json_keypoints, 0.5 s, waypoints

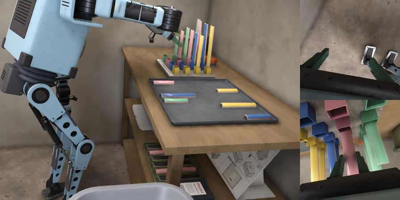R 621 -184 966, 73 -36 -58, 44 90 0, 31. L 143 322 378, 1 0 -100, 1 -100 0, 110. Base. Camera -475 -1332 1287, 58 72 -39, 80 -60 7
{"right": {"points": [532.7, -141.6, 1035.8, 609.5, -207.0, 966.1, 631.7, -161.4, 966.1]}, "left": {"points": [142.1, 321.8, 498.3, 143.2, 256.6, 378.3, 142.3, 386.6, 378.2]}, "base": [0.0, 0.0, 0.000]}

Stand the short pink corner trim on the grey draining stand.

{"right": {"points": [532.5, -142.4, 992.4, 615.9, -194.4, 922.8, 625.0, -175.7, 922.8]}, "left": {"points": [142.0, 321.8, 498.2, 143.1, 256.6, 378.3, 142.2, 386.6, 378.1]}, "base": [0.2, 0.1, 0.000]}
